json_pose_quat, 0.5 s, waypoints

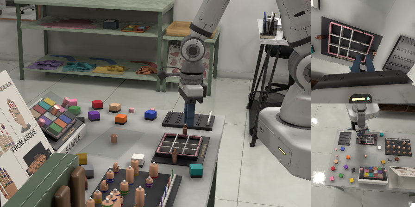R 392 -73 60, 0 0 -100, 2 -100 0, 16. Camera 744 1345 606, -16 -93 -32, -99 16 3
{"arm": {"position": [0.392, -0.073, 0.060], "rotation": [0.001, -1.000, -0.010, -0.002], "gripper": 0.016}}

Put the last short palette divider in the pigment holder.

{"arm": {"position": [0.327, -0.161, 0.058], "rotation": [0.001, -0.932, -0.362, 0.001]}}
